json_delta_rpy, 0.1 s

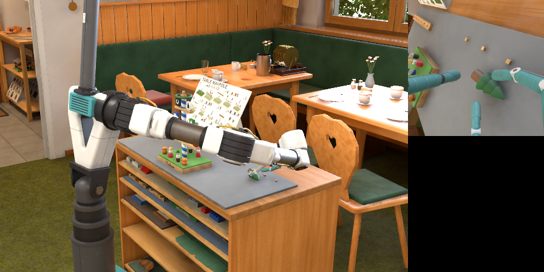R 577 -335 825, 22 76 -62, -17 -59 -79, 54, tips 0 -33 200, 28 17 200, -29 17 200. Base. Camera -987 -1546 1628, 68 66 -32, 69 -72 0

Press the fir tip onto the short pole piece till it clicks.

{"arm": {"position": {"x": 1.3, "y": 2.2, "z": -7.9}}}
